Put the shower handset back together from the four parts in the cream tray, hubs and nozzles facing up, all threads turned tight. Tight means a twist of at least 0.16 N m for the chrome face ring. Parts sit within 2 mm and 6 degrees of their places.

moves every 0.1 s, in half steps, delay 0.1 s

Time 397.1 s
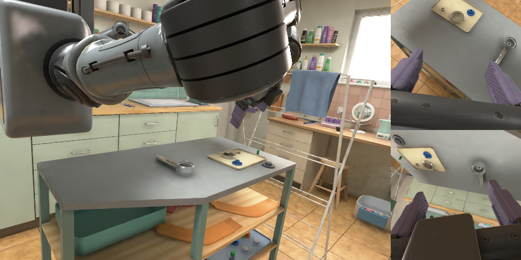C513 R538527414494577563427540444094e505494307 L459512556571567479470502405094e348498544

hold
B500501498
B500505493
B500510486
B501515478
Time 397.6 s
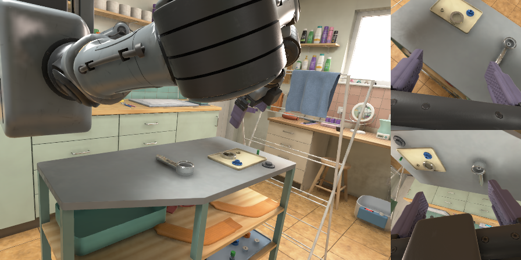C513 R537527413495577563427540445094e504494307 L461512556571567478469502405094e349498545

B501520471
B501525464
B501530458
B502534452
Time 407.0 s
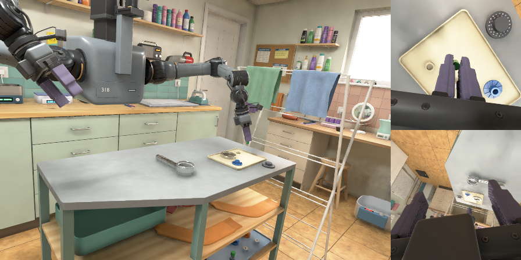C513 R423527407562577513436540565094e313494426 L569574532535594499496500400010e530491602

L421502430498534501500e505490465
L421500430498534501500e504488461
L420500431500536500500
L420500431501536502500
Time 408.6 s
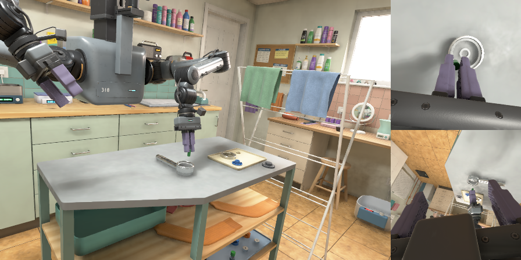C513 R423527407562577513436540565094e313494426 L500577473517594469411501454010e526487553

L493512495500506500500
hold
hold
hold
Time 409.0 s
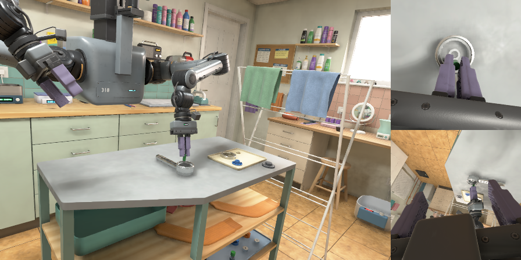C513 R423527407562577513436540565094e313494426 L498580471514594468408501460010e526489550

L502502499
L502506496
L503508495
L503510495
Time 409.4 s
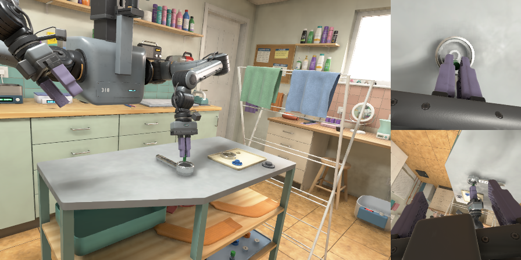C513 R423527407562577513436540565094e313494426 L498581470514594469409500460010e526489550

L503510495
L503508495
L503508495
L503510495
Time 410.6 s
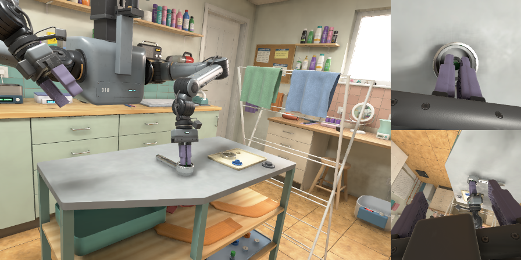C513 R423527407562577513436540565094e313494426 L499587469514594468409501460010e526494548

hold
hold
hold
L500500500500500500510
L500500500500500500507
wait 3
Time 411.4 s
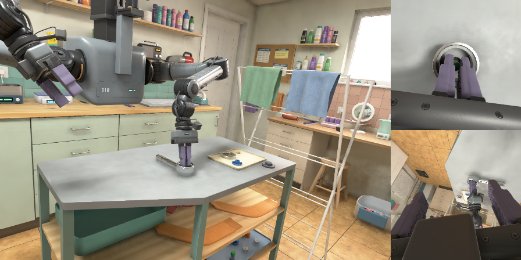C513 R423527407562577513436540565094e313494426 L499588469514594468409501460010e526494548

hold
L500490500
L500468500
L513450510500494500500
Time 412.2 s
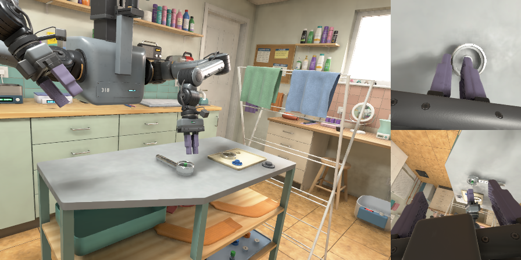C513 R423527407562577513436540565094e313494426 L507576474517594470413500451017e528488556

L587500561500478500500
L588500562500478500500
L587500561500478500500
L587500561502478499500e504500561
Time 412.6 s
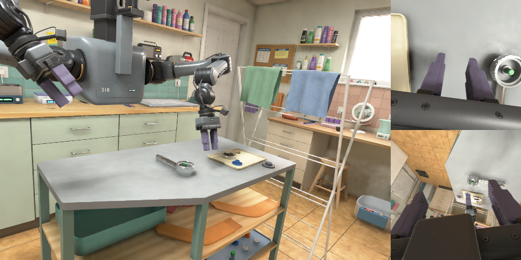C513 R423527407562577513436540565094e313494426 L526575487521594473422500437040e532489573

L587500561502478499500
L585504559500478500500
L580512559501478502500
L565520547500482500500
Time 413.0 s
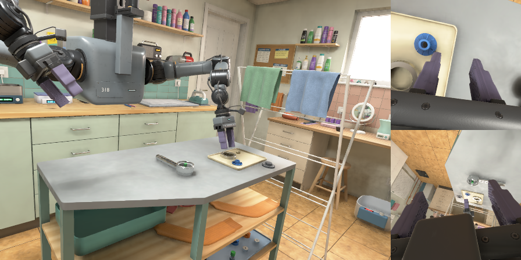C513 R423527407562577513436540565094e313494426 L545576501526594477434500425044e532490587

L543526530500486500500
L521524516500490500500
hold
L501502502
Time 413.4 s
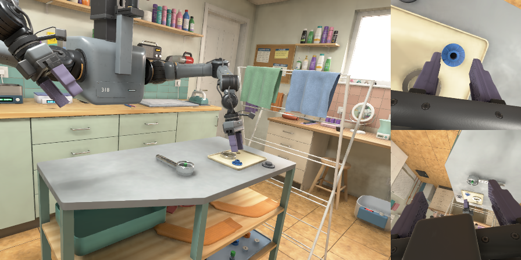C513 R423527407562577513436540565094e313494426 L555580508527594480443499418044e533494592

L502500499
hold
L503508497
L509524492
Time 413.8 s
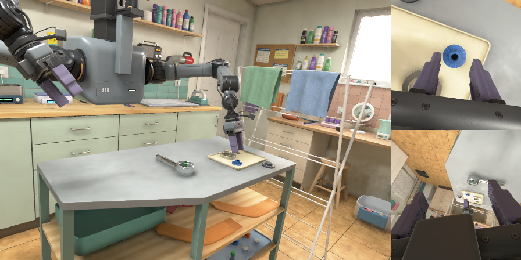C513 R423527407562577513436540565094e313494426 L555581508528594480443500418044e533494592

L512534490
L511534491
L509532495e501504486
L503528497e501504489
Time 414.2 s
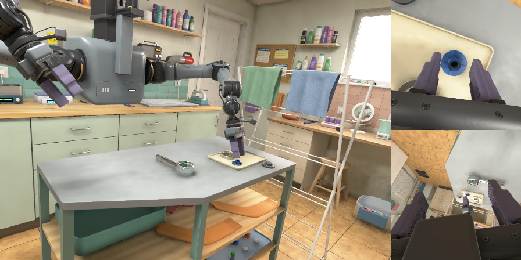C513 R423527407562577513436540565094e313494426 L557587507527594481443500418044e533497589

L502518499e502510496
L500508500
hold
hold
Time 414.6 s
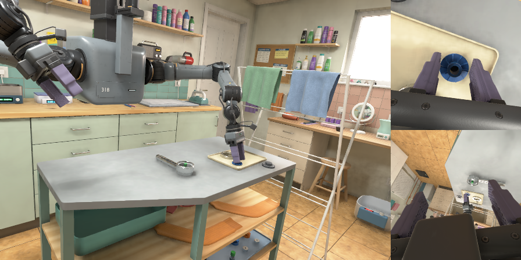C513 R423527407562577513436540565094e313494426 L558591506527594481443500418044e533498588

hold
L500500500500500500460
L500500500500500500460
L500500500500500500460
hold
L500500500500500500467
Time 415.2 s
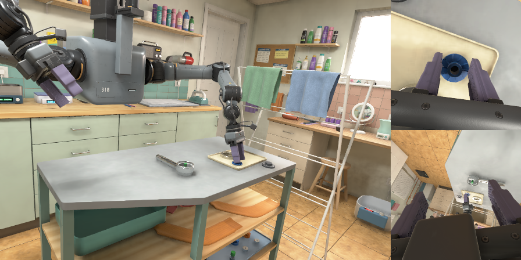C513 R423527407562577513436540565094e313494426 L558591506528594480443500418033e533498588

hold
hold
hold
L500486500
L499464498
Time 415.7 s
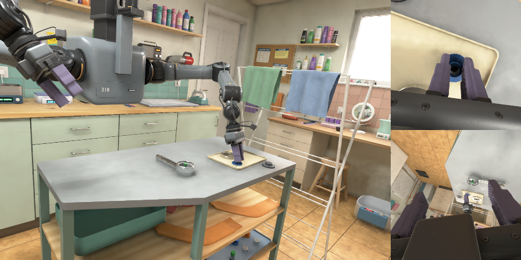C513 R423527407562577513436540565094e313494426 L558591506528594480443500418020e533498588

L488442492500506500500
L468428480500516500500
L445434468502522499500
L425458453503522500500e497472468
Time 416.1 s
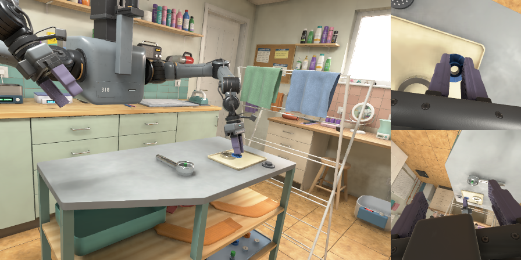C513 R423527407562577513436540565094e313494426 L555580504527594478438499421020e533493589

L410482445501522502500e497478453
L407494442500522500500e497484446
L406498443500522500500e496490439
L405500441498522501500e493492435
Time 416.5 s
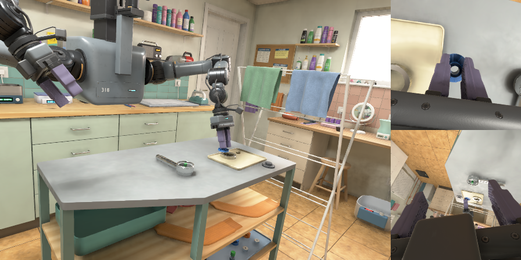C513 R423527407562577513436540565094e313494426 L536574493523594475426500433020e532488579

L406502443498522501500
L407500445500520500500
L407502445500520500500
L411510446500522500500
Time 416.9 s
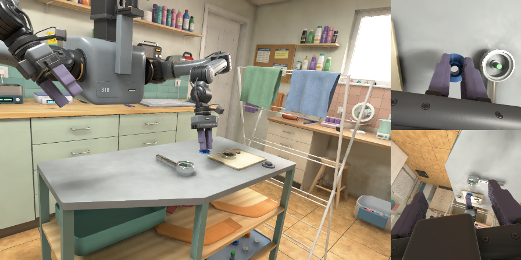C513 R423527407562577513436540565094e313494426 L516574480519594472416500446020e530487564

L427520456501518502500
L453528471500514503500e487510459
L474524485498510501500
hold
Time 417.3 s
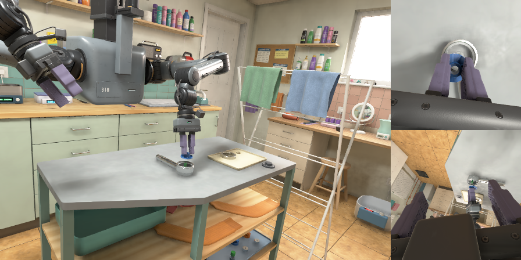C513 R423527407562577513436540565094e313494426 L500578470514594470409500458020e526488551

hold
hold
L500500500
hold
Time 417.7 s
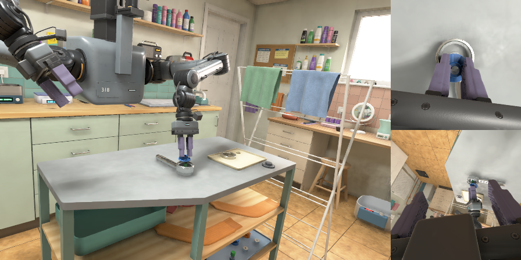C513 R423527407562577513436540565094e313494426 L499579470513594469408500460020e526489550

L502502496
L504504492
L505504491
L505504491
L505504491
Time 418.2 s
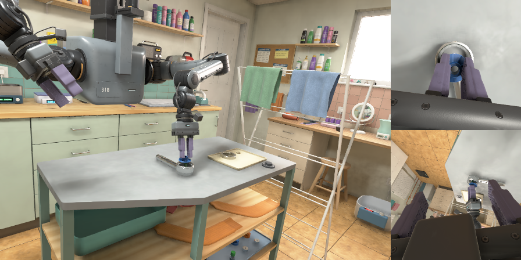C513 R423527407562577513436540565094e313494426 L499580468513594469408500460020e526489549

L504506492
L501508494
L500510497
L500510500
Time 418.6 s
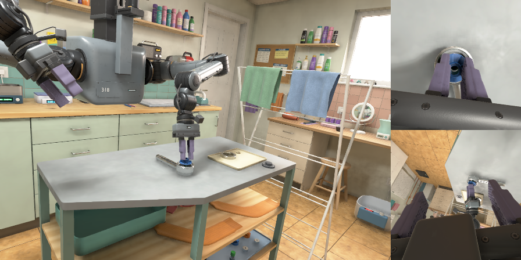C513 R423527407562577513436540565094e313494426 L500582467513594469408500460020e525490548

L500510500
L500512500
L500512500
L501512502
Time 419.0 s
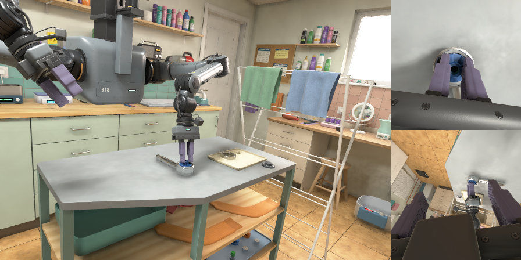C513 R423527407562577513436540565094e313494426 L500584467513594469408500460020e526492547

L501510502
L500510500
hold
L500502500
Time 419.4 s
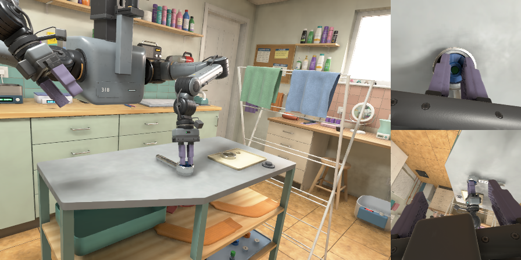C513 R423527407562577513436540565094e313494426 L500586467513594469408500460020e526493547

hold
hold
L500502500500500500510
L500502500500500500505
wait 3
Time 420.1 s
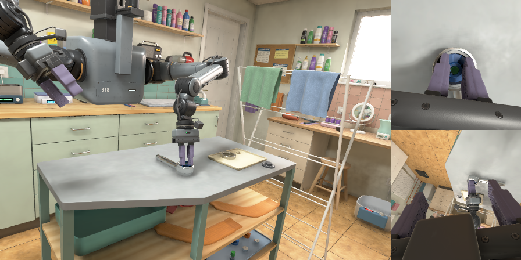C513 R423527407562577513436540565094e313494426 L500587467513594469408500460029e526494547

hold
L500490500
L501470502
L516456507501496502500
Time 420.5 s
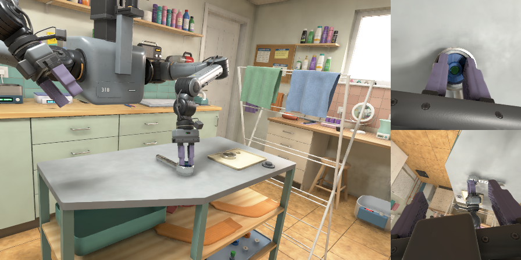C513 R423527407562577513436540565094e313494426 L500586467513594469408500460025e526493547

L543454521505488503500
L569464533507482505522
L586484541508480506500
L592500545508480506500e516498554
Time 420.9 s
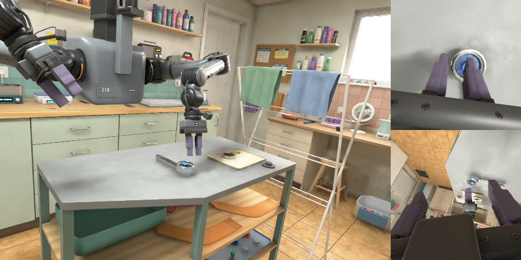C513 R423527407562577513436540565094e313494426 L509577471514595473412499453025e528489554

L595502546506482508500e512498549
L594502544506482508500
L594502547507480505500
L592504545507480505500
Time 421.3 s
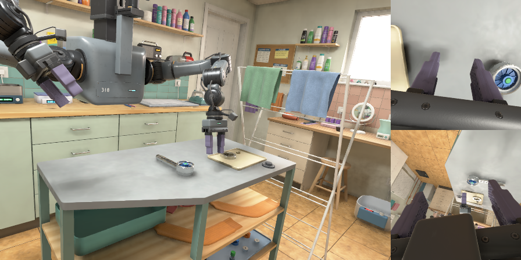C513 R423527407562577513436540565094e313494426 L530577481511597480420497440047e531489565

L595504546508482506500
L594504547508482506500
L592502545507480505500
L592502545508480506500
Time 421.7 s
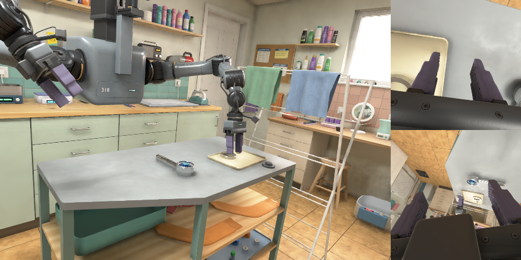C513 R423527407562577513436540565094e313494426 L550578492509599486430497429047e532490571

L594502544508482506500e498500488
L594502544507482505500e498502478
L592502545507480505500e496506467
L591506544508480506500
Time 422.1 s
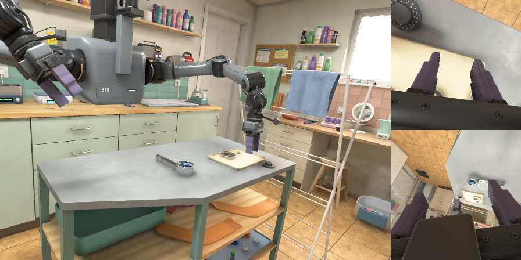C513 R423527407562577513436540565094e313494426 L571578502505600493441497419047e532491569

L587512542508482506500
L572522536507484505500e484536425
L548528523504486502500e483536439
L527524511503492500500e487532456
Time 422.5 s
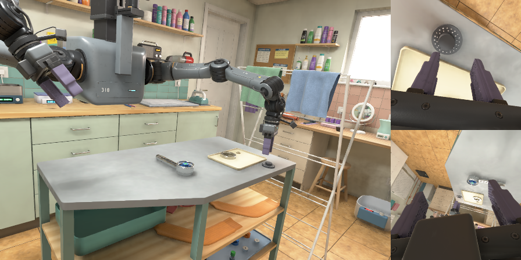C513 R423527407562577513436540565094e313494426 L589581511500600498453499412047e529497555

L511514504503496500500e492518475
Le496502493
hold
hold
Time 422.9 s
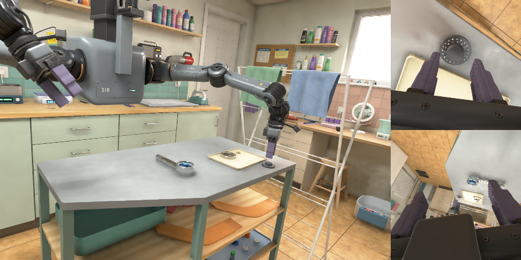C513 R423527407562577513436540565094e313494426 L593584513500600500457500410047e527501549

L501516502
L501532502
L498538501
L500532500
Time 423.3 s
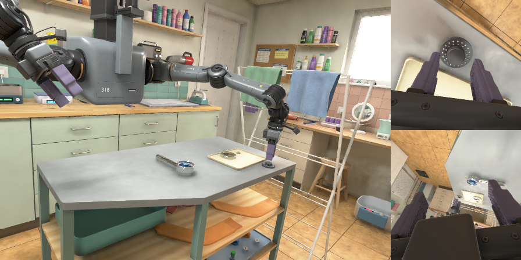C513 R423527407562577513436540565094e313494426 L593588513500600500457500410047e527503548

L502528499
L500524500
L500514500
hold
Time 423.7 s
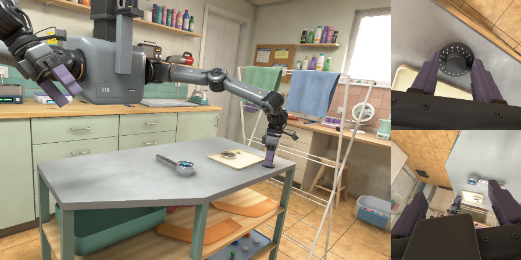C513 R423527407562577513436540565094e313494426 L593594513500600500457500410047e527507548

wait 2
L500500500500500500460
L500500500500500500460
L500500500500500500460
hold
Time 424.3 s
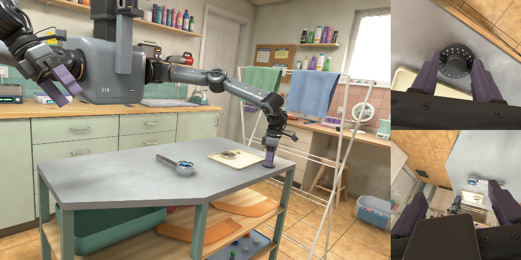C513 R423527407562577513436540565094e313494426 L593594513500600500457500410047e527508548

L500500500500500500460
L500500500500500500469
L500496500
L498476501
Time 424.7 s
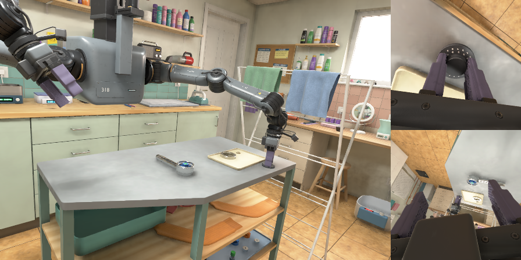C513 R423527407562577513436540565094e313494426 L593594513500600500457500410029e527508548

L496452498500502500500
L481430493500510500500
L458422483500518500500
L433440475500520500500
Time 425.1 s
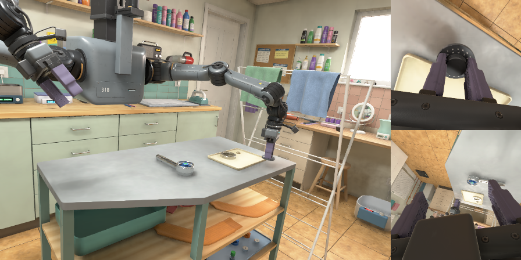C513 R423527407562577513436540565094e313494426 L590583511501600500452500412029e528500551

L411466468501520502500
L398484462500520503500
L399494459498520501500
L400500461500520500500
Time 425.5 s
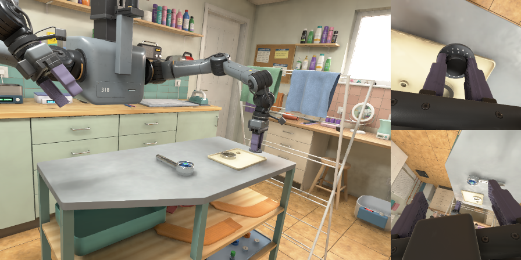C513 R423527407562577513436540565094e313494426 L570576504500600500439500421029e530489563

L400502461501518502500
L397502461500518503500
L397500461498518501500e490476485
L398500462500518500500e485472473
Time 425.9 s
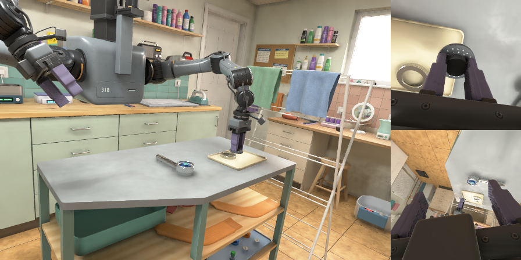C513 R423527407562577513436540565094e313494426 L548576495500600500428500430029e530487564

L400500461501520502500e487484469
L400500461500520503500
L400500461500518500500
L398500462500518500500
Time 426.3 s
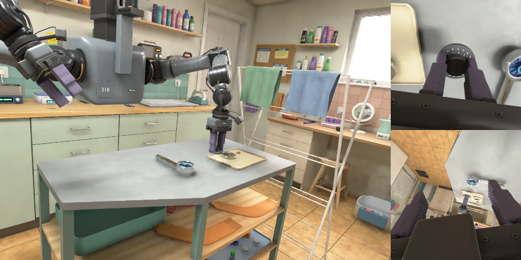C513 R423527407562577513436540565094e313494426 L526576486500600500419500441029e527483557

L398502462500518500500
L404508463500518500500
L412514463500518503500
L436522476500516503500e480506460
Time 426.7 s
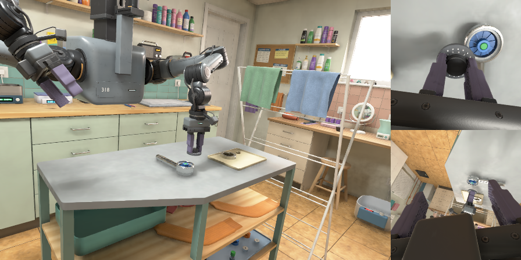C513 R423527407562577513436540565094e313494426 L504577478501600500412501453029e523483546

L462528485500510500500
L482518494
L496506498500502500500
hold
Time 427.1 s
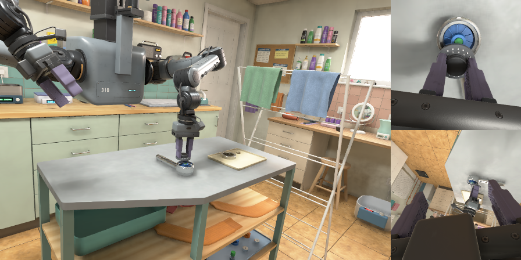C513 R423527407562577513436540565094e313494426 L496581475500600500409500459029e519485539

hold
L507502484
L514504470
L513506471
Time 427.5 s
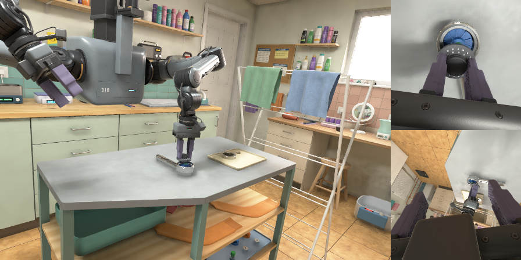C513 R423527407562577513436540565094e313494426 L497582473500600500409500460029e519485538

L507508481
L505510491
L503510497
L500508500
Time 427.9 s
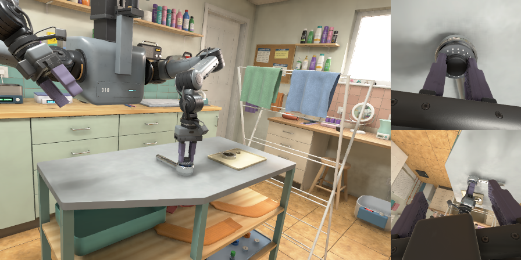C513 R423527407562577513436540565094e313494426 L499584469500600500409500460029e517486535

L500506500
L499506498
hold
hold
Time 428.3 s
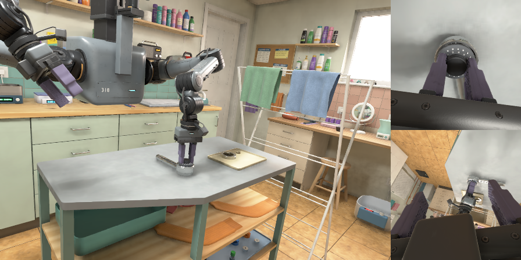C513 R423527407562577513436540565094e313494426 L499585469501600501409501459029e517487535

L498496501
L497488503
L495484512
L491488523
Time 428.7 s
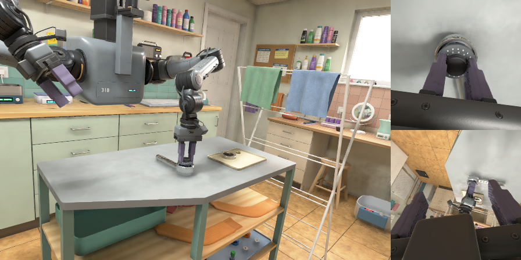C513 R423527407562577513436540565094e313494426 L499583470500600500409500460029e517487535

L489494527
L491496523
L493496514
L498498504
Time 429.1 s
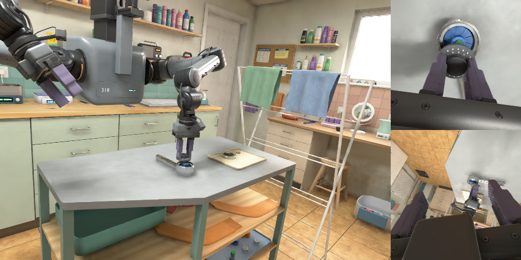C513 R423527407562577513436540565094e313494426 L497582475500600500409500460029e519485539

hold
hold
L507502484
L514504470
L513506471
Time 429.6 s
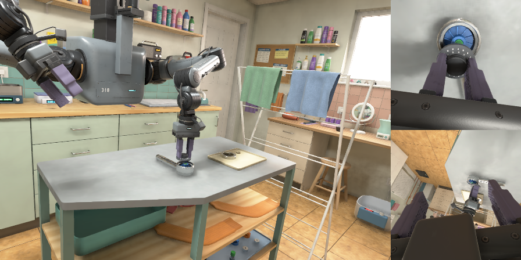C513 R423527407562577513436540565094e313494426 L497582474500600500409500460029e519485538

L507508481
L505510491
L502510496
L500508500
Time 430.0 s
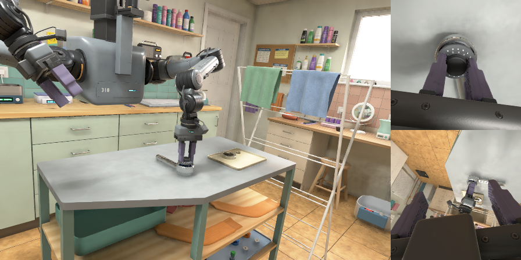C513 R423527407562577513436540565094e313494426 L499583469500600500409500460029e517487535

L500506500
L500506500
L500506500
hold
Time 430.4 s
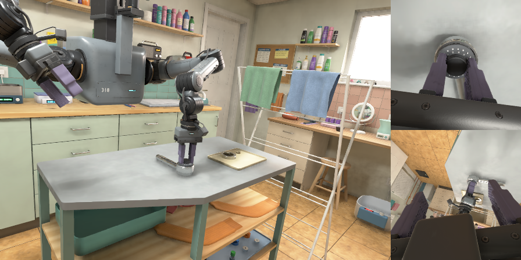C513 R423527407562577513436540565094e313494426 L499585469500600500409500460029e517488535

hold
hold
L500502500
L500506500500500500510
L500504500500500500508
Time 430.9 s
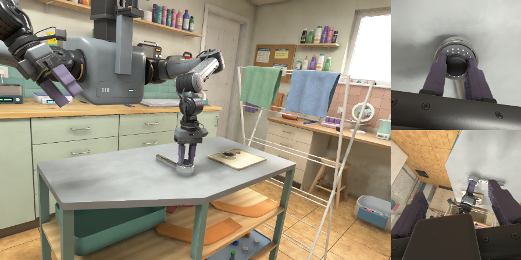C513 R423527407562577513436540565094e313494426 L499586469500600500409500460029e517488535

hold
hold
hold
hold
